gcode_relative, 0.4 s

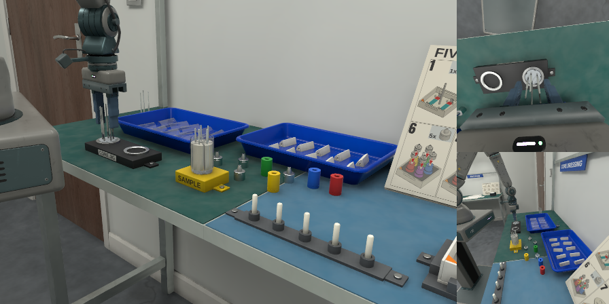R 344 240 73, 0 0 -100, -25 97 0, 46. Base. Camera 71 -678 304, 53 79 -31, 83 -56 2

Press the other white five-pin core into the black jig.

G91 G1 X0.5 Y-0.3 Z44.7
